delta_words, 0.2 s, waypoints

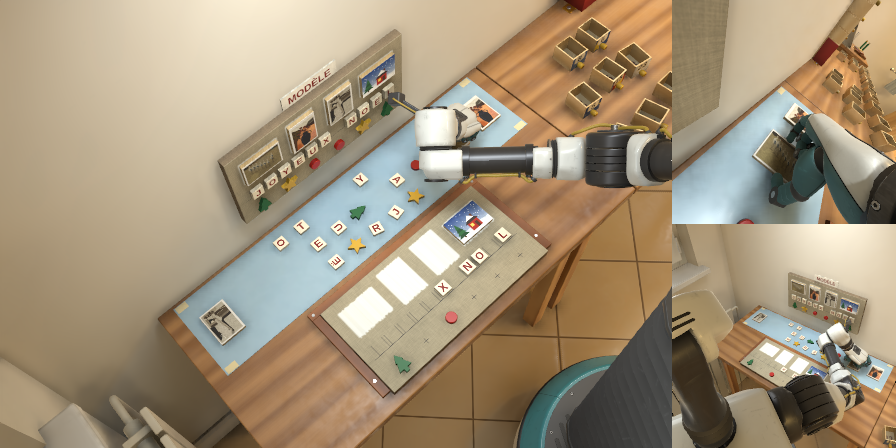R 124 1296 887, -9 99 7, 63 0 78, 33, tips 16 13 112, 15 78 111, 6 44 69, -10 40 61, -21 40 55. Base. Camera 1298, -7 88 47, 100 8 0

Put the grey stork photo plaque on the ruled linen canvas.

R right 1 down 1 away 1 tipaway 0 close 15t501515498i502488497m500500497r500500498l500500498 B500500500
